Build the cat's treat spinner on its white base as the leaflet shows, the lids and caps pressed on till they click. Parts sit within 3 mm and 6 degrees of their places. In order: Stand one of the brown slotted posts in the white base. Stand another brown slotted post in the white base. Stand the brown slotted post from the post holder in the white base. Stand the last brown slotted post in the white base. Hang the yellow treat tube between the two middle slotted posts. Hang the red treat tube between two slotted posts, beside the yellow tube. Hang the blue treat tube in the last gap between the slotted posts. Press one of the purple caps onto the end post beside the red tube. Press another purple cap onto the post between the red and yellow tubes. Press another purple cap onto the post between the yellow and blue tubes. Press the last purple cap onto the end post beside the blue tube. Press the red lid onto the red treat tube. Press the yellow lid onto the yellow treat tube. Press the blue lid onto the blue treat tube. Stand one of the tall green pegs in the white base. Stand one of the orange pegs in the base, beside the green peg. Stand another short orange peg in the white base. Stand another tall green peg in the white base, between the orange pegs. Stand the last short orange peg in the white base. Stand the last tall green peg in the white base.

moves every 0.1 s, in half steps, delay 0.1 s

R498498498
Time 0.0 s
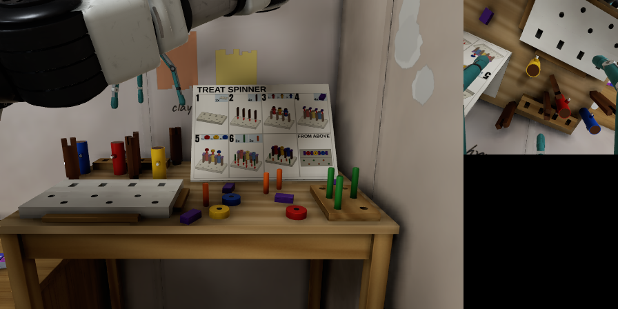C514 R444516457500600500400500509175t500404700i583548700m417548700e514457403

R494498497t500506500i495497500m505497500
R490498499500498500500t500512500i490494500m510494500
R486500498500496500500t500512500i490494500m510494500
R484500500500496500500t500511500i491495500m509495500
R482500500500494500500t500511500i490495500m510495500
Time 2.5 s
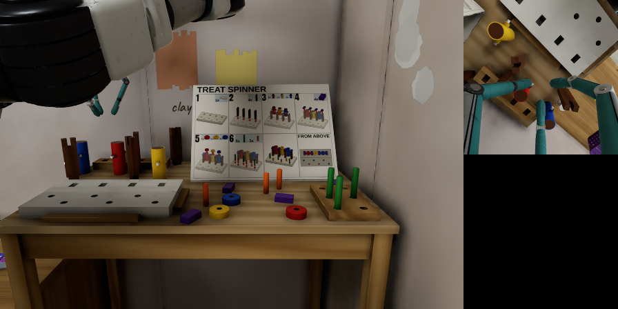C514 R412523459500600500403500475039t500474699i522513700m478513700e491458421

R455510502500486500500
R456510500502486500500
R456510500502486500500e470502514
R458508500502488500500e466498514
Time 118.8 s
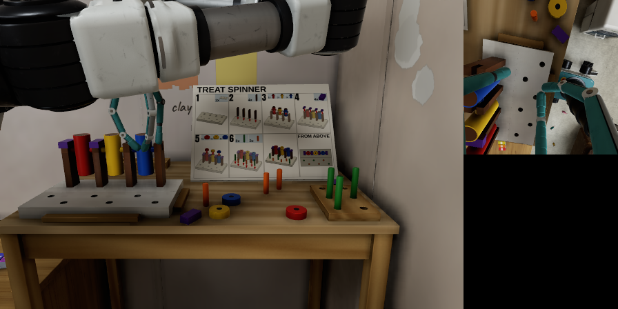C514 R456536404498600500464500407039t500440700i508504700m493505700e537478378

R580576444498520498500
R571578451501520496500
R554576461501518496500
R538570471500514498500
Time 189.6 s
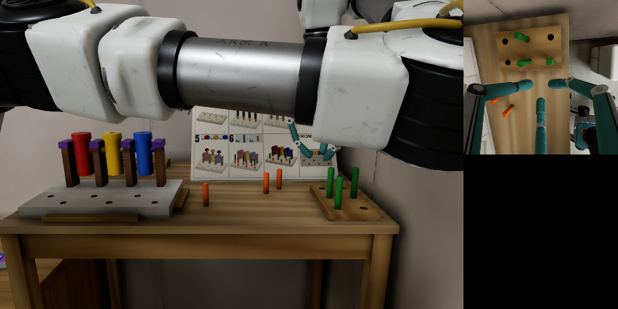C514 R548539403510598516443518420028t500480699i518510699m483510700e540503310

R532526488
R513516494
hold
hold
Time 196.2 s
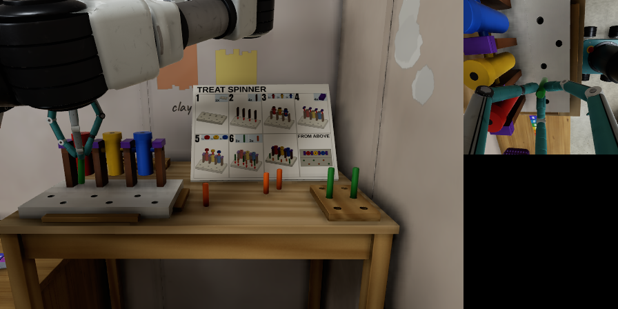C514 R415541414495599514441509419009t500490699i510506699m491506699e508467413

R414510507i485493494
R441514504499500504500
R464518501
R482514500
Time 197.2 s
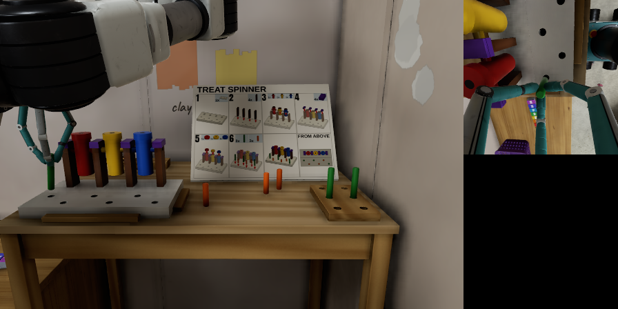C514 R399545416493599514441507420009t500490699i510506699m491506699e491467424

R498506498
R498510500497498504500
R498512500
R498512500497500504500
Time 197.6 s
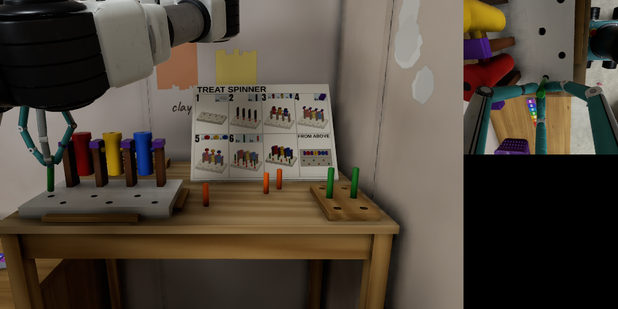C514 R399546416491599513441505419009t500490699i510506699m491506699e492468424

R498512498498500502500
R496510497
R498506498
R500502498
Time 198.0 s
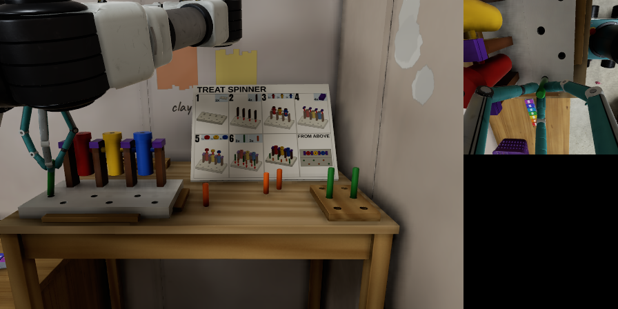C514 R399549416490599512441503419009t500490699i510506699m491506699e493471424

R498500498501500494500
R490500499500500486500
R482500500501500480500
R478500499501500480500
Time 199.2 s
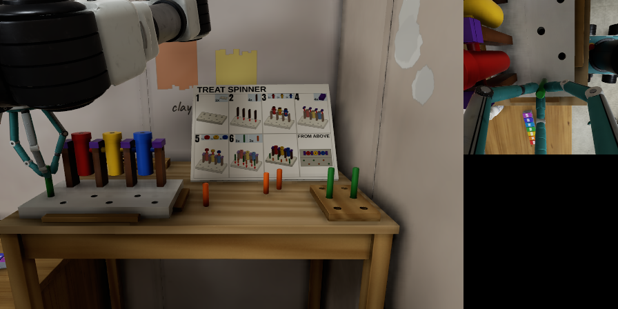C514 R396552416507599511443513419009t500490699i510506699m490505699e476468430

R498512498
R498508498m514494494
hold
hold
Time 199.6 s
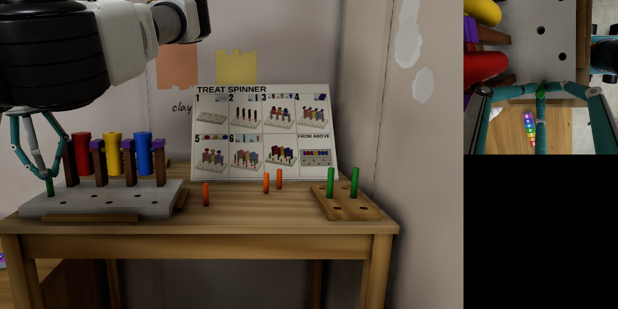C514 R396554416507599511443513419009t500490698i510506699m490506699e475469431

R496498497t500505498i492495497m508496497
R496496497t500501500i499499500m501499500
R498494500t500499500i501500500m499500500
R498492500t500499500i501501500m499501500
R498492498t500498500i501501500m499501500
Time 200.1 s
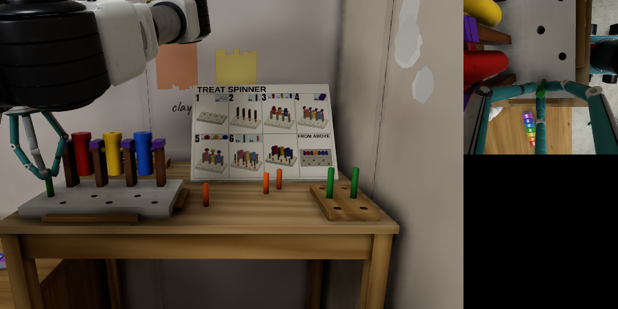C514 R396553416507599511443513419013t500488699i511507699m489506699e476468431

R496488497t500497500i502501500m498501500
R496480497t500494500i505503500m495503500
R498470498t500494500i505503500m495503500
R498458498i504502500
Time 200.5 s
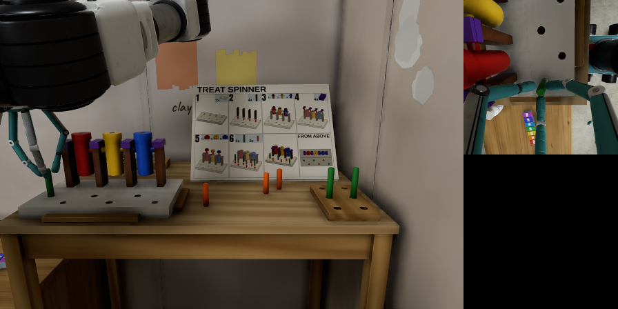C514 R396550416507599511443513419023t500482699i516509699m484509699e476467430

R498454498t500498501m498501500e512470487
R498464500t500499501e511476489
Re511492495
hold
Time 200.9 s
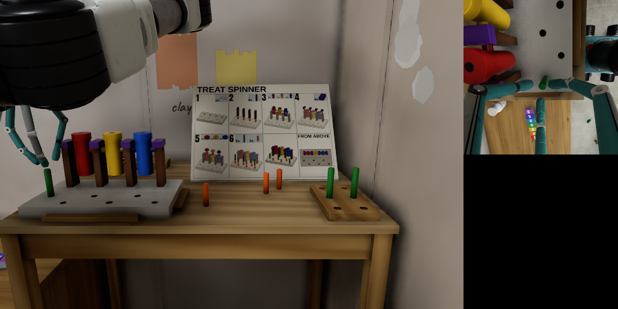C514 R396544416507599511443513419027t500480700i517510699m483510699e477463428

hold
hold
hold
hold
R496500497
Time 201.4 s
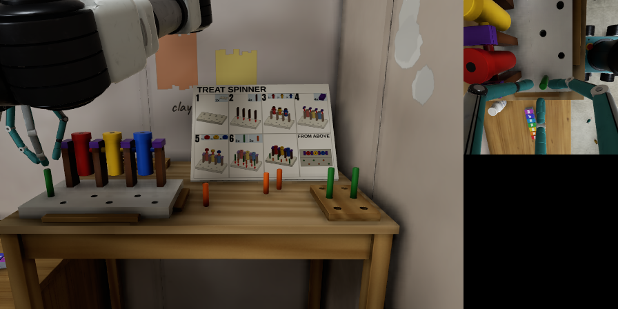C514 R396544416507599511443513419027t500480700i517510699m483510699e477463429

hold
hold
R498500498
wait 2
R498498498
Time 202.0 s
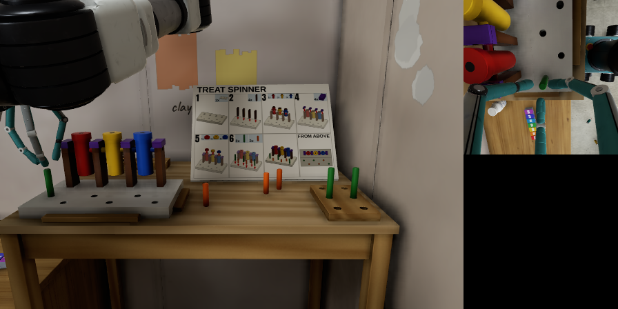C514 R396544416507599511443513419027t500480700i517510699m483510699e476463429

R500488498
R502470498
R510450501500500502500
R526434503
R551428509498500502500
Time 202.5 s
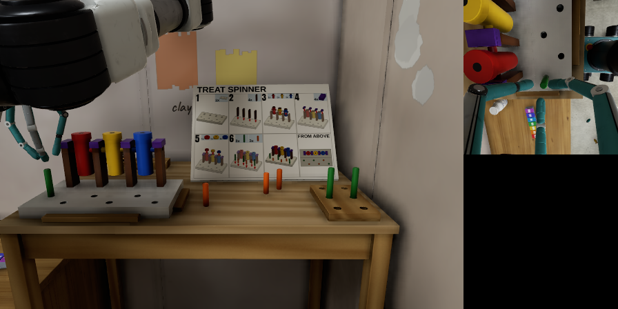C514 R397540416507599511443513419027t500480700i517510699m483510699e478461427

R577428512
R601440517496500499500
R616456521
R624472522496500501500
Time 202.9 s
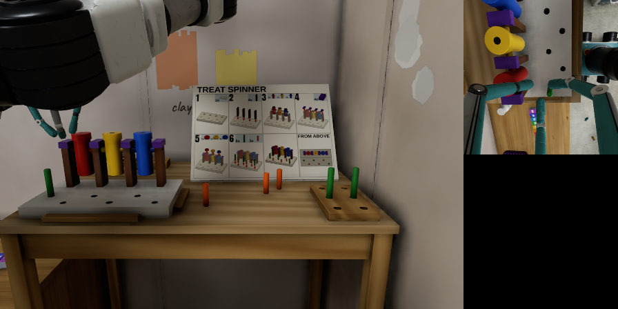C514 R409528419506599510443511419028t500480700i517510699m482510699e494459420

R626486523
R628496521e615544408
R626502523498500500500e606542401
R626506523496502499500
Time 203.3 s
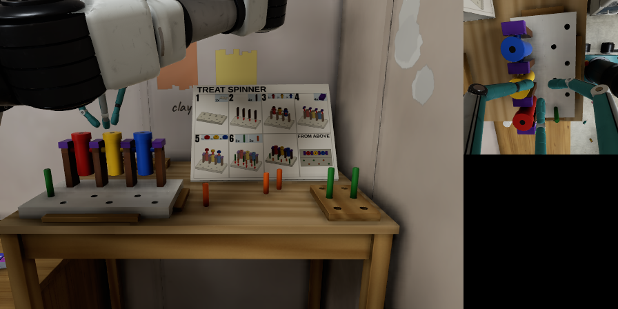C514 R435525424504600508443509418028t500480700i517510699m482510699e521468401

R626512523
R626516523498500500500
R626520523498500500500
R626522523498500500500
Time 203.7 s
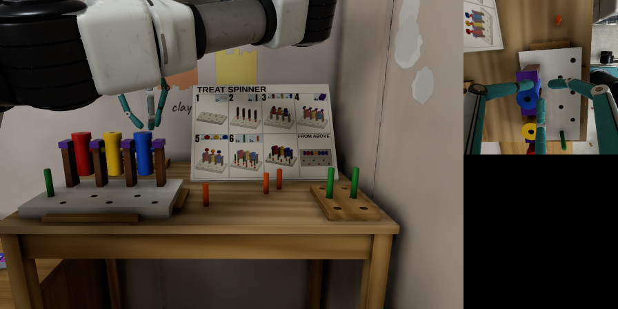C514 R458528428503600506443506418028t500480700i517510699m482510699e535477383

R624524522498500500500
R624526522498500500500
R624530522498500500500
R624532522498500500500
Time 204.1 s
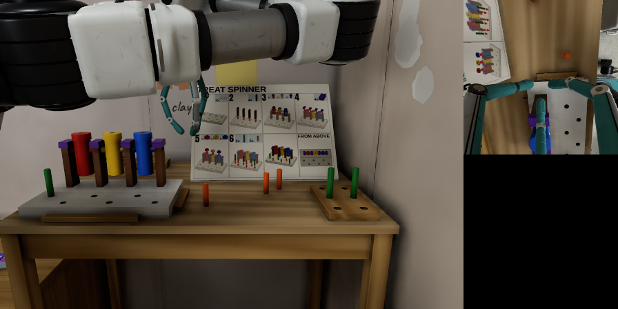C514 R481532432502600504443504418028t500480700i517510699m482510699e541484368

R622534522498500500500
R622534522498500500500e516516444
R620538522498500500500
R618540522
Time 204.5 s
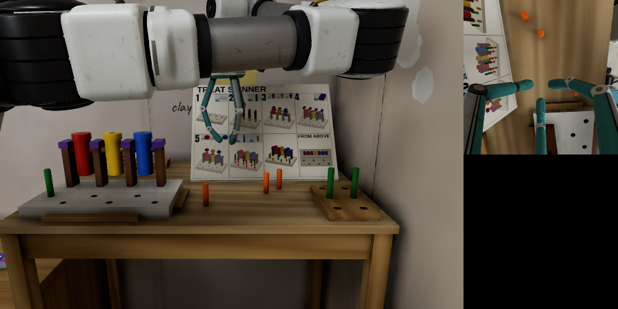C514 R504539436501600502443502418028t500480700i517510699m482510699e544488358

R612542521498500500500
R601540517
R585538515500500500500
R561534510
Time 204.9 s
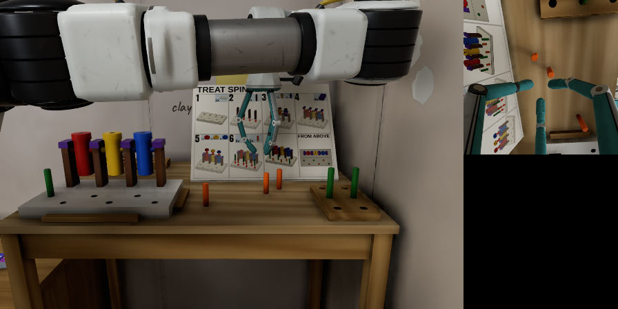C514 R524547440500600500443500418028t500480700i517510699m482510699e545490354

R540530505
R520522503
hold
R500502500
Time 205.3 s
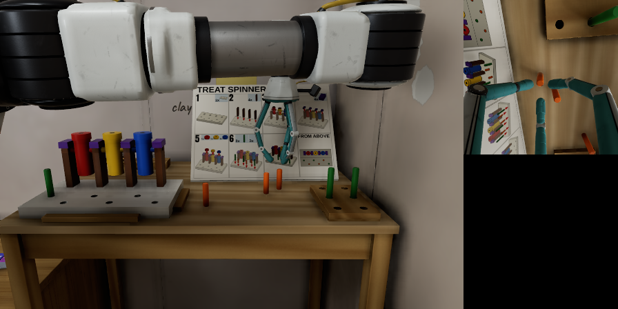C514 R531553442500600500443500418028t500480700i517510699m482510699e545491353

hold
hold
R496514497498500500500
R498532498
R498544498
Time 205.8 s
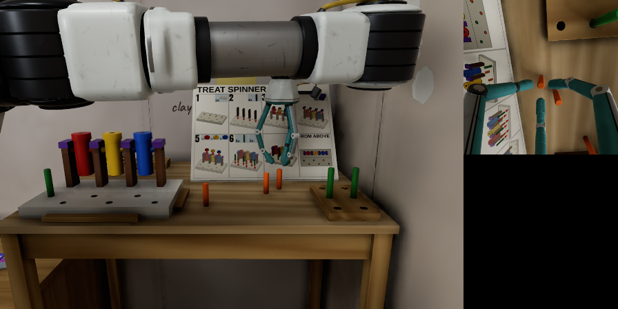C514 R532553442500600501443500418028t500480700i517510699m482510699e545491353

R498542498
R499532496
R498520498
hold
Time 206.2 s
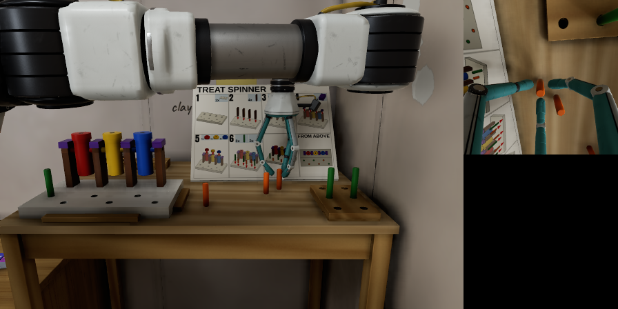C514 R532561442500600500443500418028t500480700i517510699m482510699e545492353

R496502499
hold
hold
hold
hold
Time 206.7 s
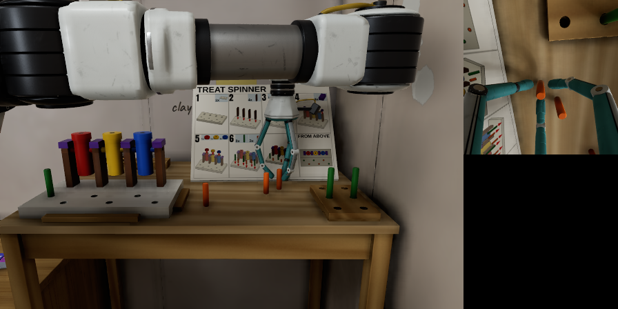C514 R532563442500600500443500418028t500480700i517510699m482510699e545493353

hold
R498496498
R498494498
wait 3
R496498499
R494498499
hold
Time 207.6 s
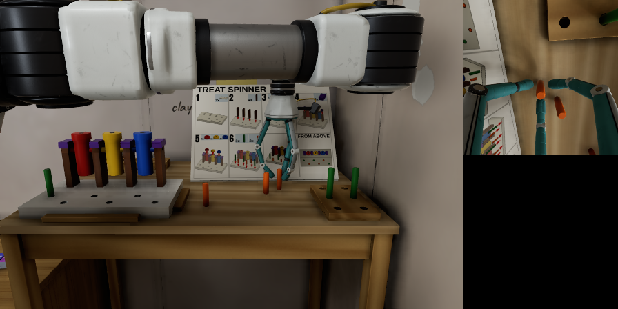C514 R532563442500600500443500418028t500480700i517510699m482510699e545493353

hold
hold
Rt500503500i498499500m502499500
Rt500506500i493496500m507496500
Ri492495500m509495500
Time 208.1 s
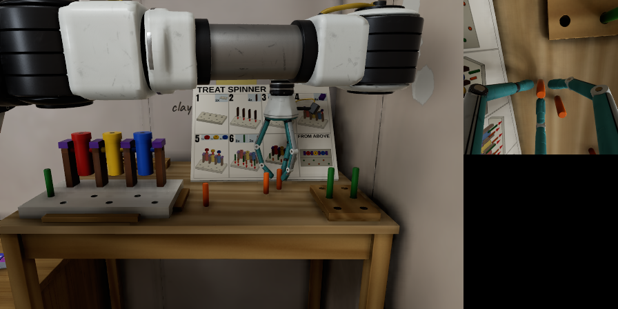C514 R531563442500600500443500418022t500483700i515509699m485509699e545493353

Rt500506500i496498500m504498500
Rt500502500
Rt500506498i495497498m505497498
Rt500509497i489493496m511493496
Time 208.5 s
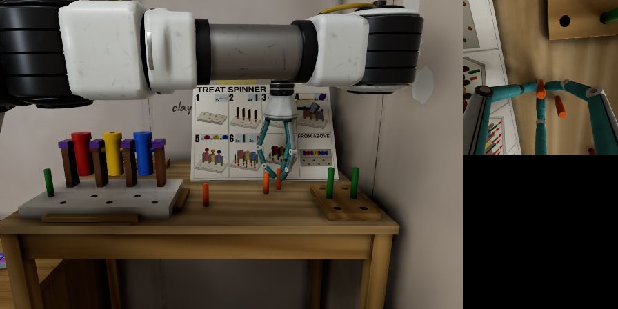C514 R531563442500600500443500418012t500488700i511507699m489506699e545493353

Rt500510496i487492495m514492495
hold
Rm512493495
hold
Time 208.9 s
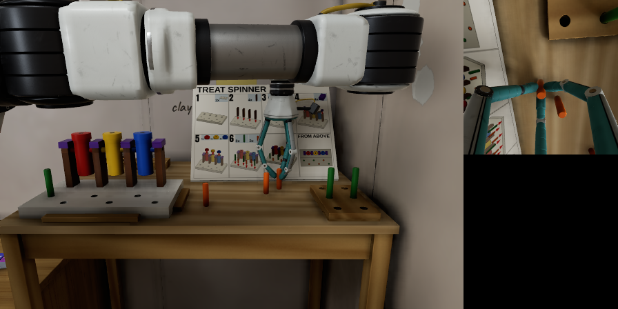C514 R531563442500600500443500418009t500489699i510506699m491506699e545493353

hold
R498490498
R498480498
R496468497
R494458497
R488450496500500498500
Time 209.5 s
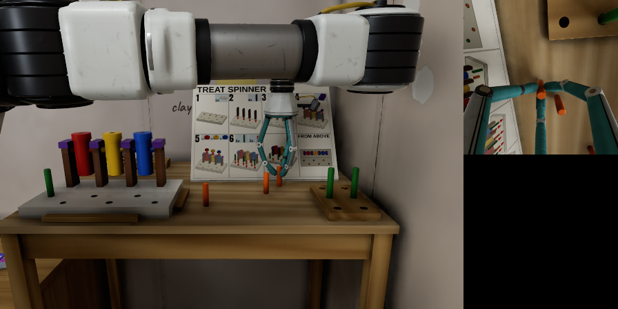C514 R531560442500600500443500418009t500489699i510506699m491506699e545492353

R482442496
R473436490
R461434487498502498500
R446434483499502496500e499484510
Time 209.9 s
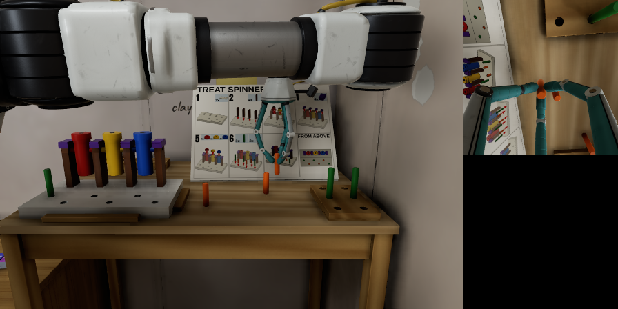C514 R529551441501600500443501418009t500489699i510506699m491506699e545491354

R430438481499500496500e500482512
R413444474501500496500
R399450471501500496500
R389458467499500496500
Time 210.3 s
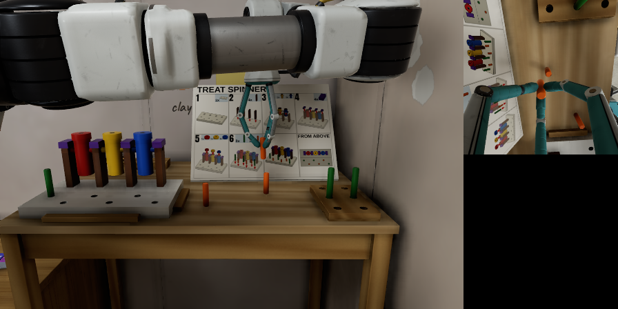C514 R516539437503600500442502418009t500489699i510506699m491506699e544488357

R381464466
R376472463498500498500
R374480463499500496500e488480549
R374486463t500508497i487493494m513493494e483476556
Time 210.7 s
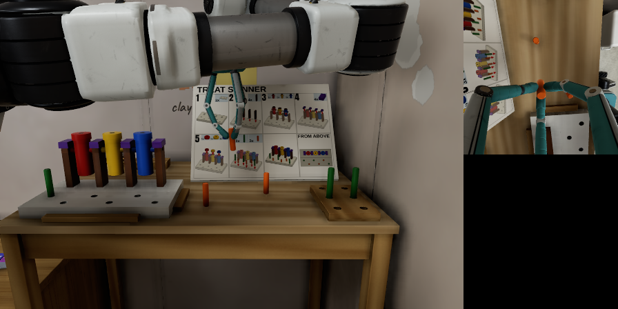C514 R498534432506600500442503418009t500489699i510506699m491506699e543485363

R372492463499500496500
R372496463
R372500463498500498500
R372504463498500498500
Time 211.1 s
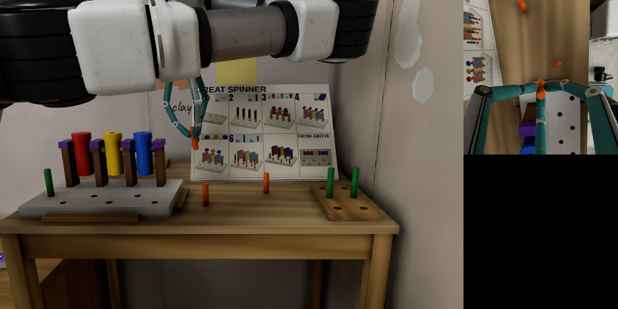C514 R473532425509600500442505418009t500489699i509506698m491505699e536480380

R374508463501500496500
R374512461501500496500
R374516461
R374520461498500498500
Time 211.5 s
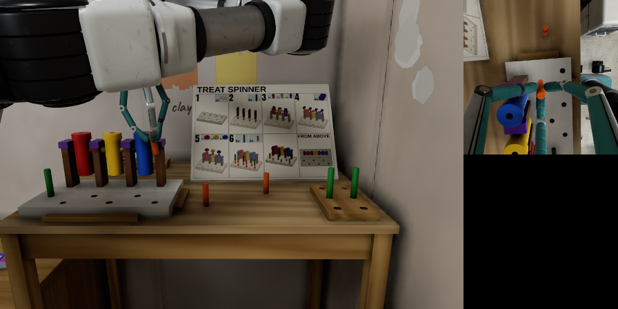C514 R450534419512599500443507418009t500489698i509506698m491505699e524475400

R374522463498500498500
R375528465499500496500e391458589
R378532464
R386536465500500498500
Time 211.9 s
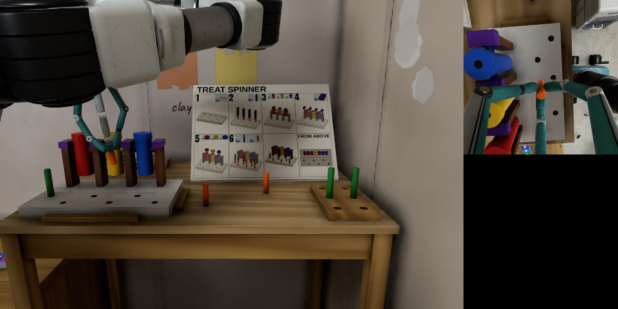C514 R431538413514599500443508418009t500489698i509506698m491505699e508472414

R395540468500500498500
R413544474500500498500
R432546479
R457542486500500500500
